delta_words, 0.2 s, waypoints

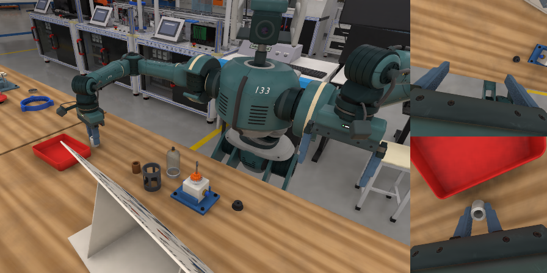R -380 533 819, 0 100 -1, -72 0 69, 25. L 278 316 423, 0 100 0, -83 0 56, 110. Base. Camera 560, 3 52 85, 100 -6 0

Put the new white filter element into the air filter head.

R right 9 up 25 near 6 tipaway 0 close 25 L right 0 B500500500
